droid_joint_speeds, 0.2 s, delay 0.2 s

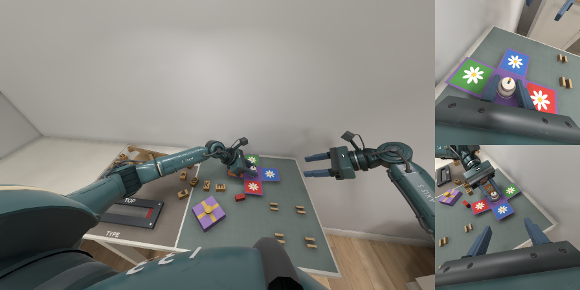R joints 43 37 -30 76 -85 80 -65, 552 -187 923, 13 78 -62, 99 -16 0, 70. L joints 47 28 -61 83 -98 44 -39, 541 1 846, 26 -75 -61, -94 -33 0, 34. Torso joints 396. Base. Camera 110 26 1333, 72 23 -65, 30 -95 0

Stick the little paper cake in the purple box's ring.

[0.00, 0.00, 0.00, 0.00, 0.00, 0.00, 0.00, 0.36, 0.10, -0.15, 0.03, -0.23, 0.34, 0.26, -0.50, 0.71, 0.000, 0.000, 0.000, 0.00]
